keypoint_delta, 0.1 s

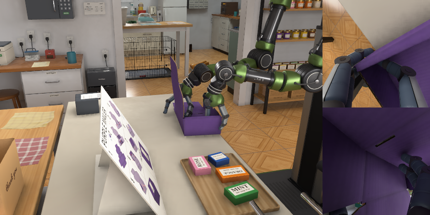R 67 521 1288, -31 77 -56, 87 -1 -49, 99, tips 0 -59 145, 12 58 145, -12 56 146. L 234 514 1114, 18 94 -29, -81 31 51, 0, tips 0 4 139, 12 -14 146, -12 -8 144. Base. Camera 545, 0 36 93, 100 1 0

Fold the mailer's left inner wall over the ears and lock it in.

R504512501502499501495505507t500500500i500498502m500500500 L505490474491508547491514545t500487493i500522490m500515493 B500500500
